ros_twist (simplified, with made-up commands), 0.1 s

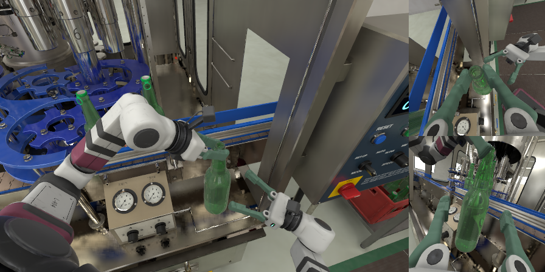R 461 108 1084, 2 98 19, 100 -2 0, 100. L 458 186 1206, 64 -43 -64, -55 -84 2, 25. Head 29 43. Camera 125 42 1591, 64 35 -68, 48 -88 0

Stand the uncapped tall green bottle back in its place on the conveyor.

right_twist: {linear: {x: 0.000, y: -0.001, z: 0.000}, angular: {x: 0.00, y: 0.00, z: 0.00}}
right_gripper: {position: 0.100}
left_twist: {linear: {x: 0.029, y: 0.061, z: 0.051}, angular: {x: 0.02, y: 0.00, z: 0.23}}
left_gripper: {position: 0.000}
head: {pan: 0.00, tilt: 0.00}
